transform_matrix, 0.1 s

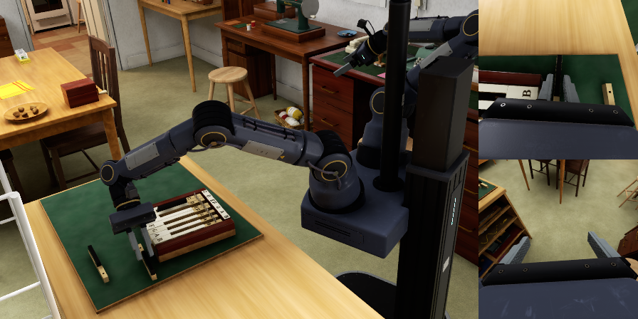R 298 -308 247, 80 14 -59, 24 -97 9, 110. L 326 644 46, -63 29 -72, 42 91 0, 19. Base. Camera -545 1221 844, 59 -65 -48, -77 -63 -9
right matrix: 0.559 0.235 0.795 0.298 0.210 -0.968 0.138 -0.308 0.802 0.090 -0.590 0.247; gripper: 0.110
left matrix: -0.654 0.423 -0.627 0.326 0.308 0.906 0.289 0.644 0.691 -0.004 -0.723 0.046; gripper: 0.019
base: 0.000 0.000 0.000

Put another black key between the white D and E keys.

right matrix: 0.558 0.235 0.796 0.298 0.210 -0.968 0.139 -0.308 0.803 0.089 -0.590 0.247
left matrix: -0.654 0.424 -0.626 0.326 0.309 0.906 0.290 0.644 0.690 -0.004 -0.724 0.044
